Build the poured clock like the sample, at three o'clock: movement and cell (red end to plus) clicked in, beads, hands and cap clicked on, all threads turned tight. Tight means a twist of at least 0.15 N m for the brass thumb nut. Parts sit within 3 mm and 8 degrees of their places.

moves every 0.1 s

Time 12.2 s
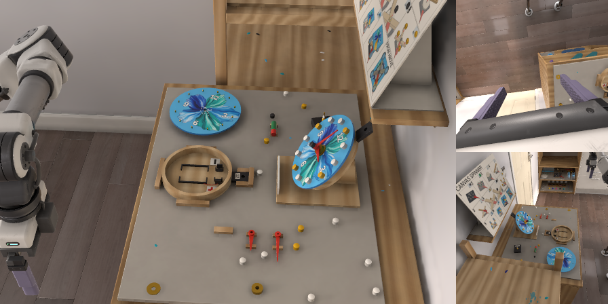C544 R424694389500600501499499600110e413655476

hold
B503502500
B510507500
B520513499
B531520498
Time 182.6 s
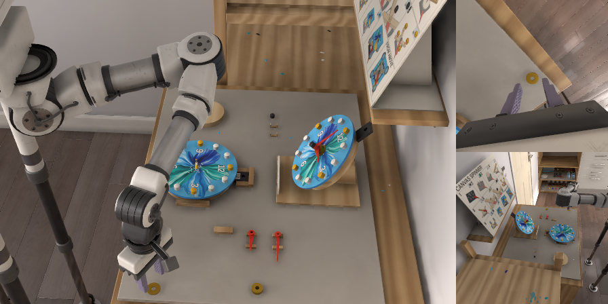C544 R458761423500600500444500417042e486679506

R500500500
hold
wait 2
R500508500
R500515499
R500517499
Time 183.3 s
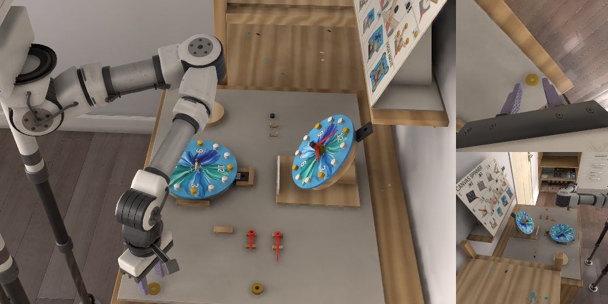C544 R458764423500600500443500418042e486680505

R500514499
R500510500
R500506500
hold
R501502500500500500460
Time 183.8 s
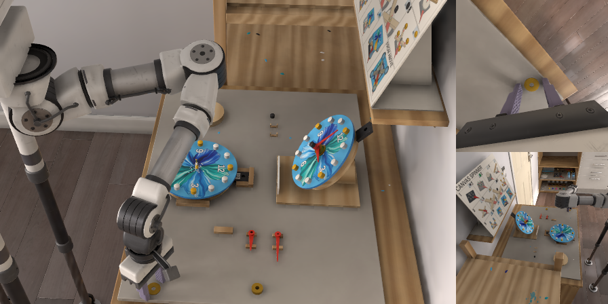C544 R458768423500600500443500418042e487683504

R501502500500500501460
R501502500500500500460
hold
hold
hold
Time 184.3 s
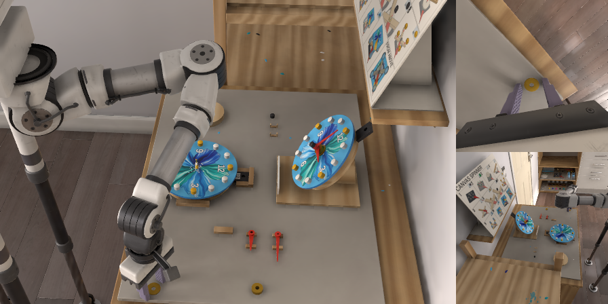C544 R458768423500600500443500418039e487683504

hold
R500502500500500500468
R500502500
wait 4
R500491501
R501480502
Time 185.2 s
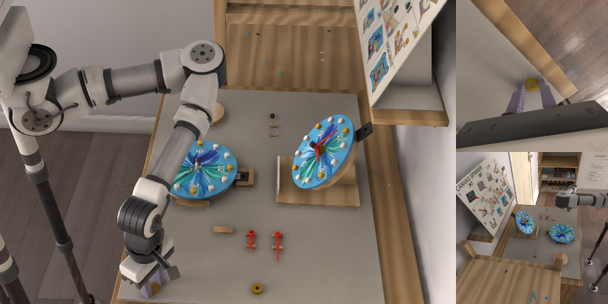C544 R458767423500600500443500418029e487682505

R502467509e494484516
R504462517
R508466530
R511474540
R512485548
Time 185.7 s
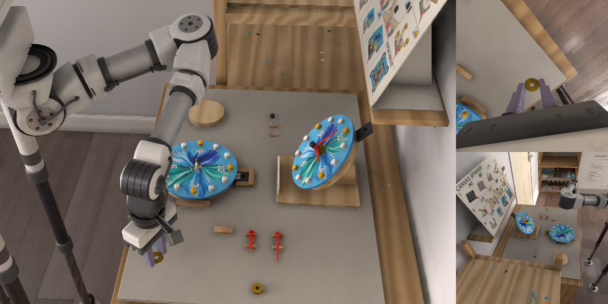C544 R461751434501600500443500418029e480673520

R513492551
R514498553
R514499554
R514500554
R514500554
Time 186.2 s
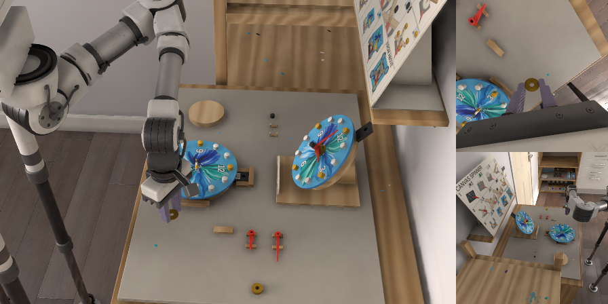C544 R467749461500600499443499418029e460672549

R515501554e450504542
R514501554e449504536
R514500554e448504532
R514500554
R514500553
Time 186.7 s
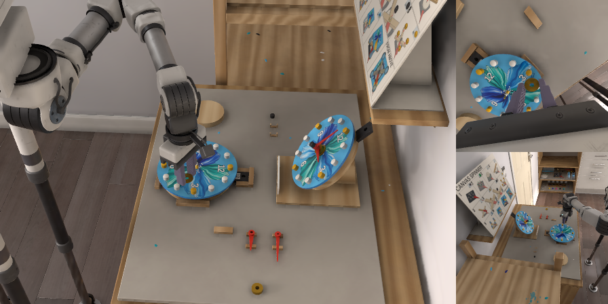C544 R474749488500600499443499418029e434674567

R512500549501500500500
R509500537
R506500524
R503500512
hold
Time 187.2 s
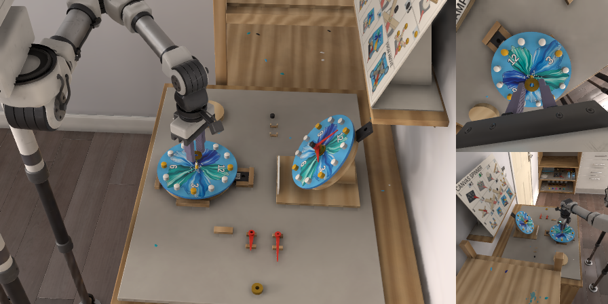C544 R478749504500600500443500418029e420674572

hold
hold
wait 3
R500505500
R500509500
R500511500
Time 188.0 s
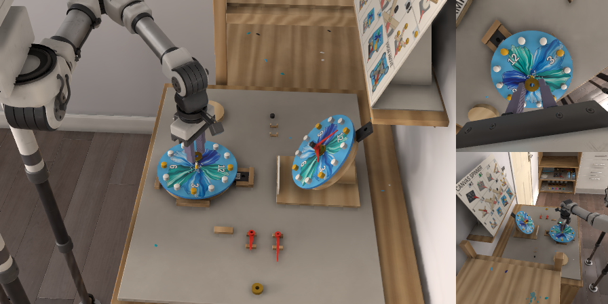C544 R478751504500600500443500418029e420675572

R500509500
R500508499
R500508499
R500508500
R500507500
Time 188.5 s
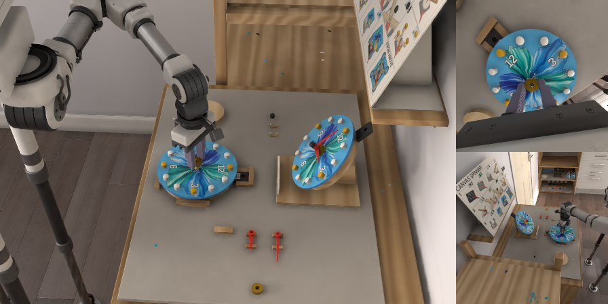C544 R478755504500600500443500418029e421677572

R500504500
R500502500
hold
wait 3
R500501500
R500504500
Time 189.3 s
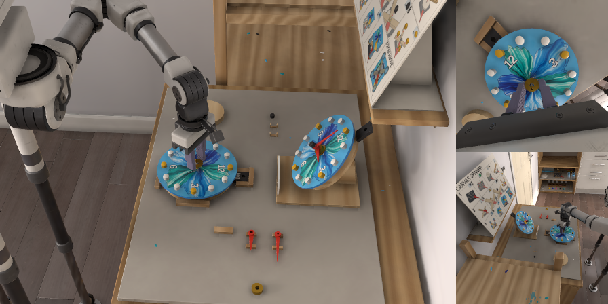C544 R478756504500600500443500418029e422678572

R500508500
hold
R500503500
hold
R500500500
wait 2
R500503500
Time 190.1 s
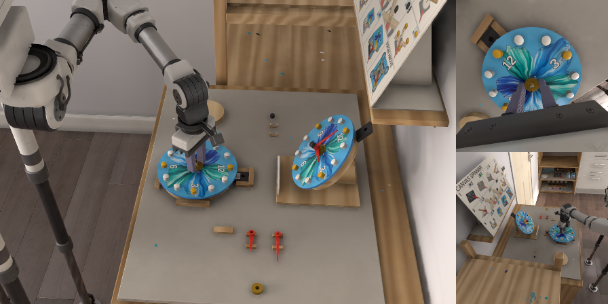C544 R478758504500600500443500418029e422679572

R500505500500500500512
R500505500
hold
R500500500
hold
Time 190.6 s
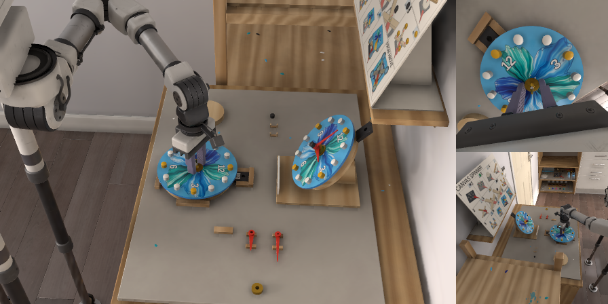C544 R478760504500600500443500418029e422680572

hold
hold
hold
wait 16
R500489500
R500479499
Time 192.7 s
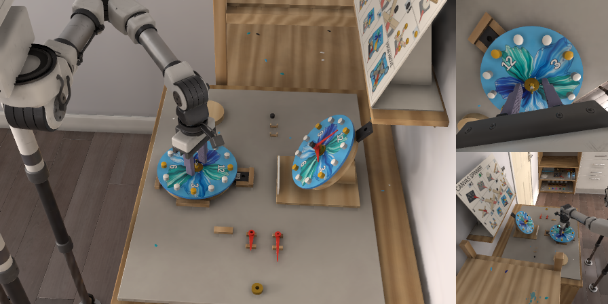C544 R478759504500600500443500418041e422679572

R501474497
R503478492500499500495
R510484477500497500500
R516491461500496500500
R520496451500496500500
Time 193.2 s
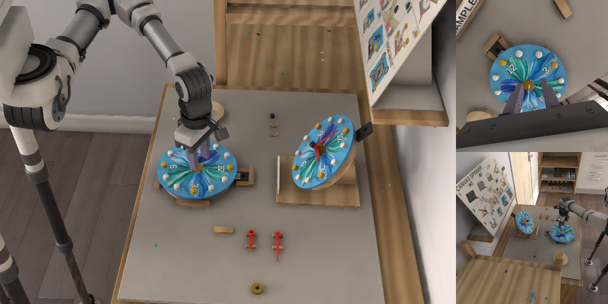C544 R482749496500600500446500416036e430674569

R521498448500496500500e558503471
R521499447500495500500
R522499446499495500500
R522500446499495500500
R522500446499496500500
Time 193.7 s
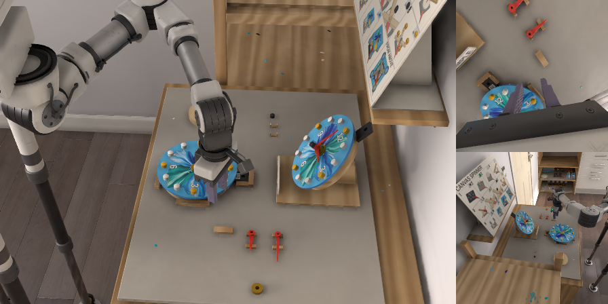C544 R493748469500600500453500412036e458674552

R522500446500495500500
R522500447500495499500
R522500447500495499500
R522500447499496500500
R521503447499496500500
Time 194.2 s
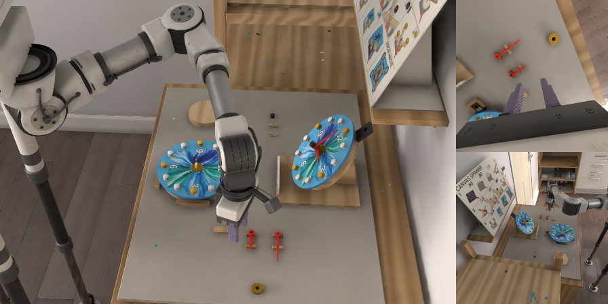C544 R504748443500600500461500408036e478676527

R520508450499496500500
R518517456500496499500
R515525464500496499500
R510526478
R505522490
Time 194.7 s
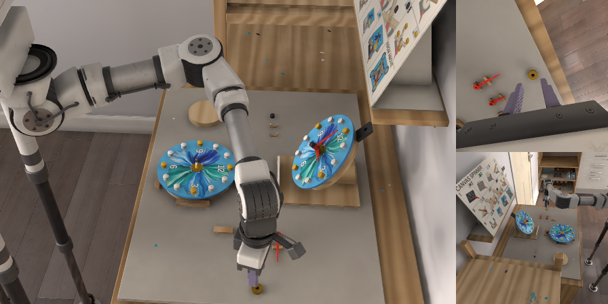C544 R513757422500600500467500406036e486682507

R502512498
R500505500
hold
hold
hold
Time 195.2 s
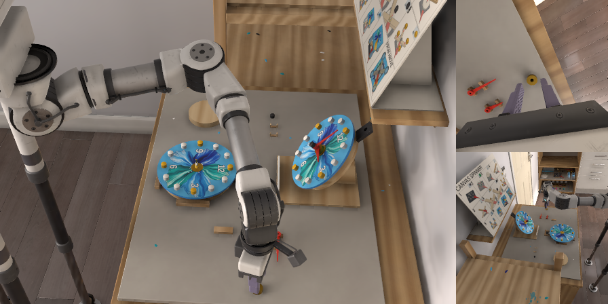C544 R513760422500600500467500406036e487684506

R500507500
R500514501
R499517501
R500514501
R500510500
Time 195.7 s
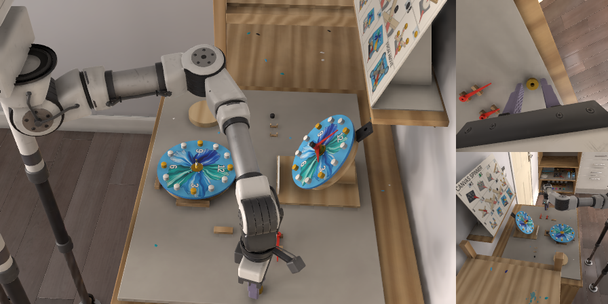C544 R513767422500600500467500406036e487686506

R500506500
hold
hold
R500500500500500500464
hold
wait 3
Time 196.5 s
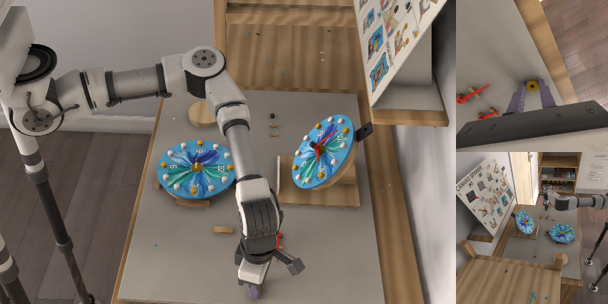C544 R513768422500600500467500406024e487687506

hold
hold
hold
R499488500
R499476502500499500500
R496464510500497500500
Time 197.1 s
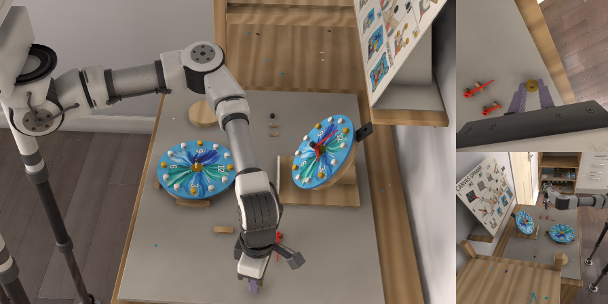C544 R513762423500600500468500405024e487685507

R492462520500495500500
R487466532500492501500e487481535
R483476541500489501500e483486542
R481487549500486501500
R479494552500486500500
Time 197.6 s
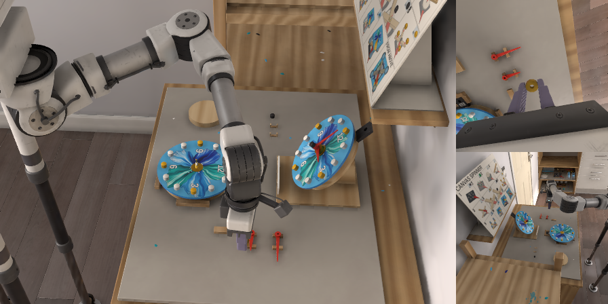C544 R505749442500600499485500401024e479676524

R478498554500485500500
R478500554501485500500
R479500554501485501500
R479500554500486501500
R478500554500486501500
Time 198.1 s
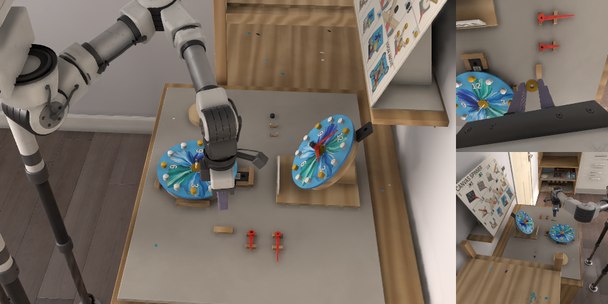C544 R494748469500600499510499401024e461672548

R478500554500486500500
R478500554500485500500
R478501554500485500500e445498533
R479501553501486501500e445498529
R480500550501487501500e446500524
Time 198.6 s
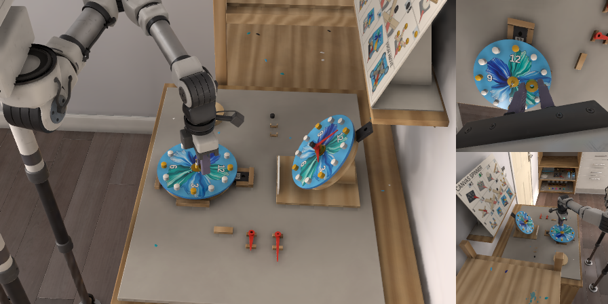C544 R482749495500600500535500406024e434670566

R485500539501490500500e457497515
R490500525500493500500e470498509
R495500512
hold
hold
hold
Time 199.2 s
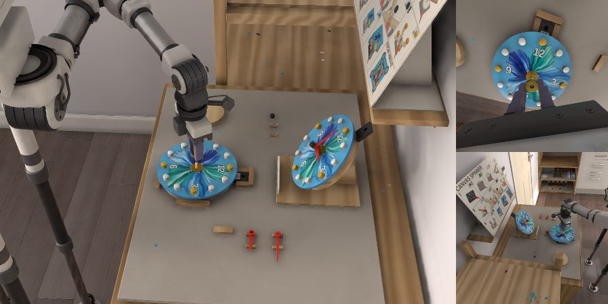C544 R478748504500600500543500410024e420669571

hold
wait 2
R500505500
R499510500
R499512500
R500509500
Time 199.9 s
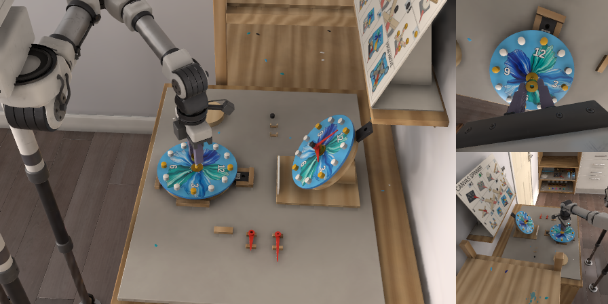C544 R478752504500600500543500410024e421670571

R500508500
R500508500
R500508499
R500507500
R500505500
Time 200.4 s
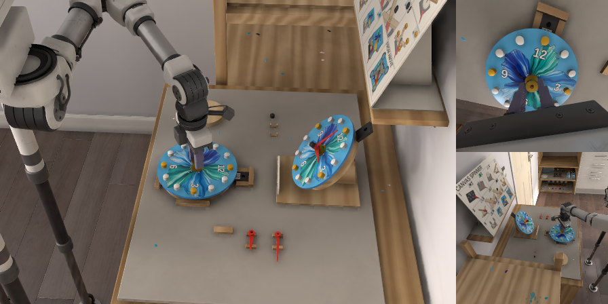C544 R478756504500600500543500410024e422673571

hold
hold
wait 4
R500502500
R500505500
R500506500
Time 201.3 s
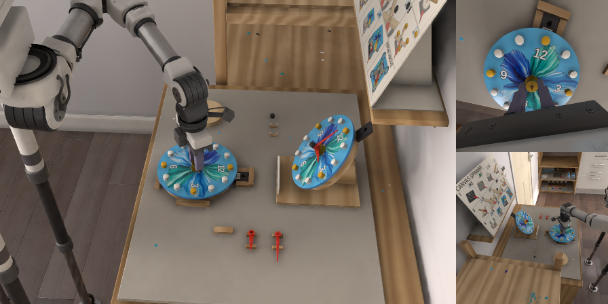C544 R478757504500600500543500410024e422673571

R500506500
hold
hold
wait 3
R500501500500511500500
R500501500501525500500
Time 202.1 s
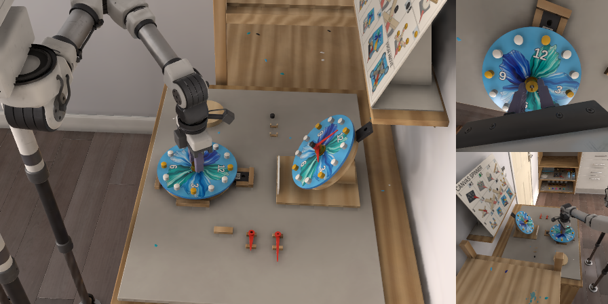C544 R478758504500600500539500408024e423674571

R500501500501541500500
R500501500501553500500
R500501500501559500500
R500501500501561500500
R500501500501561500500e500503501
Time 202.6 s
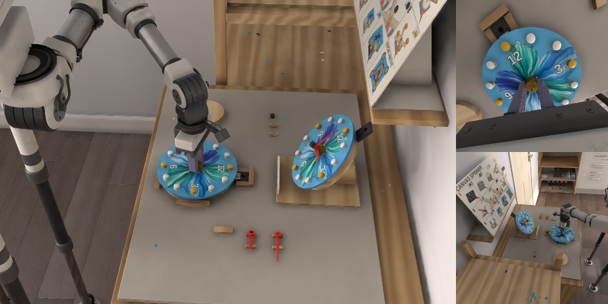C544 R478758504500600500454500411024e423674571

R500501500501561500500
R500501500501561500500
R500501500501561500500
R500501500501561500500
R500501500501561500500
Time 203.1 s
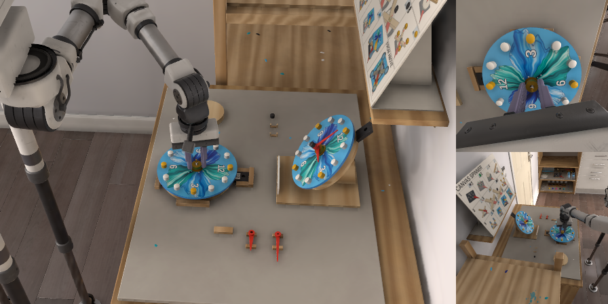C544 R478758504500600500400500497024e423674571

R500501500501561500500
R500501500501561500500e500503501
R500501500500561500500
R500501500500561500500
R500501500501561500500
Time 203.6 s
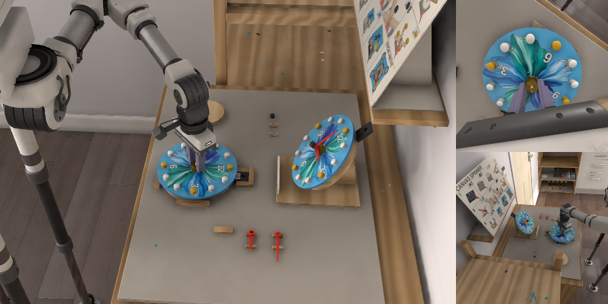C544 R478758504500600500448500585024e423675571

R500501500501560500500
R500501500500560500500
R500501500500558500500
R500501500501549500500
R500501500501536500500
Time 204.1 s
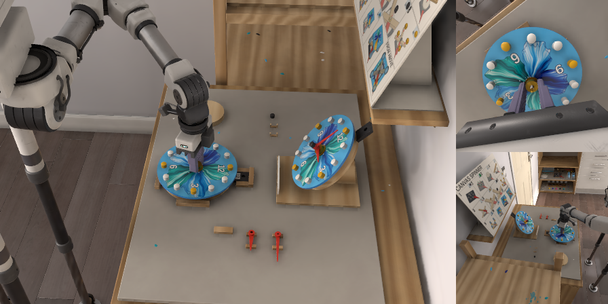C544 R478758504500600500543500590024e423675571

R500501500500520500500
R500501500500508500500
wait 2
R500501500500499500510
R500501500500499500507
hold
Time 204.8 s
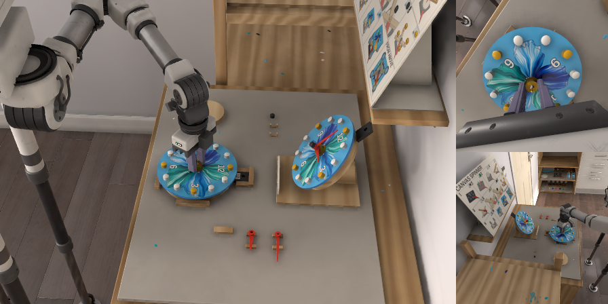C544 R478758504500600500559500581024e423675571

hold
hold
hold
R500500500500497500500
R500500500500484500500
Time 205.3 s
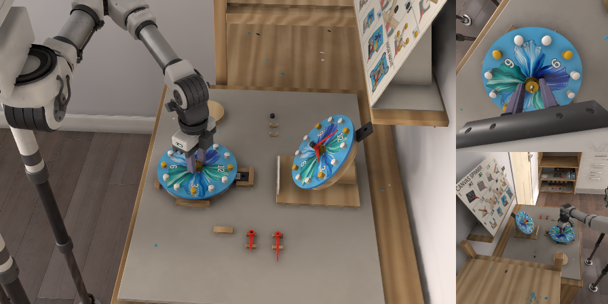C544 R478759504500600500556500583031e423675571

R500500500500468500500
R500500500500452500500e500502501
R500500500500442500500
R500500500500437500500
R500500500500436500500
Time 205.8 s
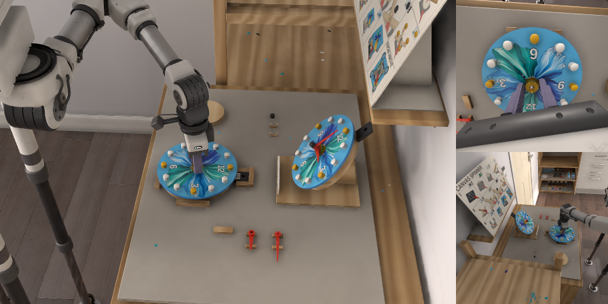C544 R478759504499600500469500595031e423675571

R500500500499436500500
R500500500499436499500
R500500500500436500500
R500500500500436500500
R500500500499436500500e498502501
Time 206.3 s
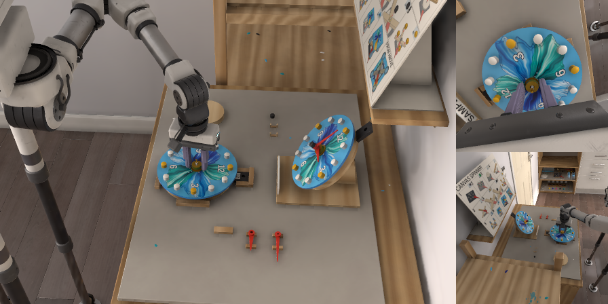C544 R478759504500600500401500514031e423674571

R500500500499436500500
R500500500499436500500
R500500500500436500500
R500500500500436500500
R500500500500436500500e500503501
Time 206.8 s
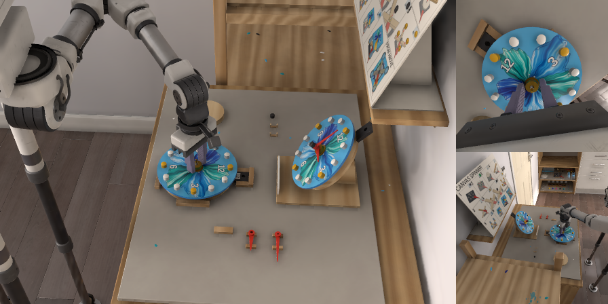C544 R478759504500600500444500417031e423674571

R500500500499436500500
R500500500499436500500
R500500500500436500500
R500500500500436500500
R500500500500436500500
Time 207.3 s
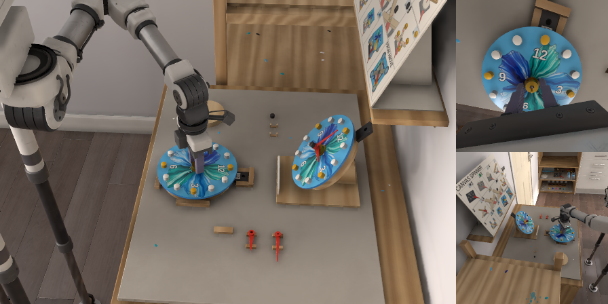C544 R478759504500600500550500414031e423675571

R500500500500436500500
R500500500500436500500
R500500500499437499500
R500500500499444499500
R500500500500455500470e500502501
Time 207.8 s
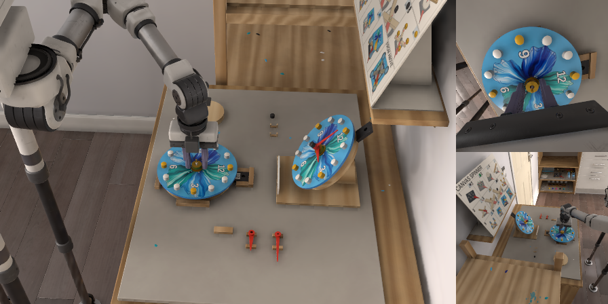C544 R478759504501600500600499500031e423674571

R500500500500473501500
hold
hold
hold
hold
R500500500500503500500
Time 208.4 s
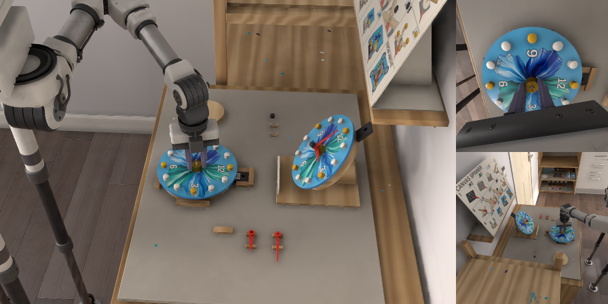C544 R478759504500600500599500516024e423674571

R500500500500516500500
R500500500500532500500
R500500500500548500500
R500500500501558500500
R500500500501563500500
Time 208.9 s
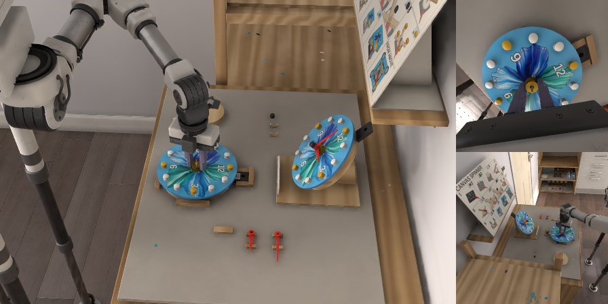C544 R478759504500600500590500457024e423674571

R500500500500564500500
R500500500500564500500
R500500500500564500500
R500500500501565500500
R500500500501564500500e500503501
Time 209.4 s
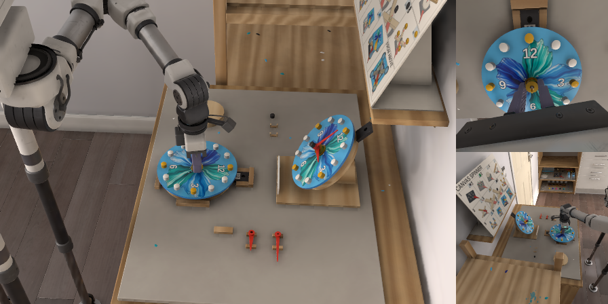C544 R478759504500600500500500400024e423674571

R500500500501564500500
R500500500501564500500
R500500500501564500500
R500500501501564500500
R500500501501564500500
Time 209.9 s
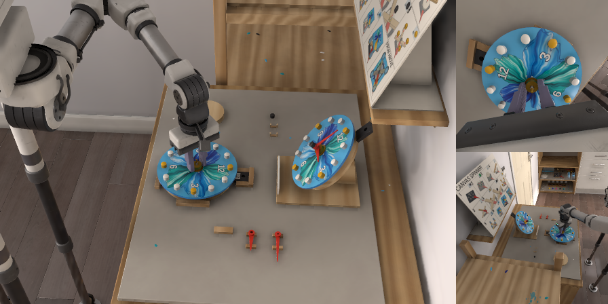C544 R478759504500600500410499456024e423675571

R500500501501565500500
R500500500501564499500
R500500500501564499500e499503501
R500500500501564500500
R500500500500564500500
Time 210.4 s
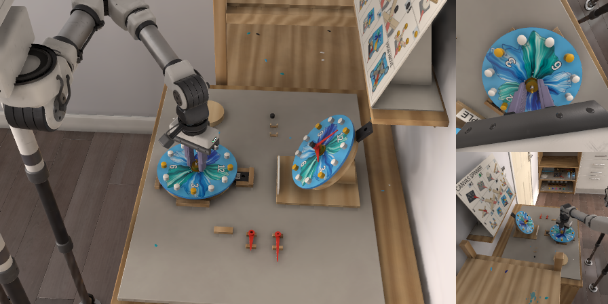C544 R478759504500600500421500561024e423675571

R500500501500564500500
R500500501501564500500
R500500500501564500500
R500500500501563500500
R500500500501556500500
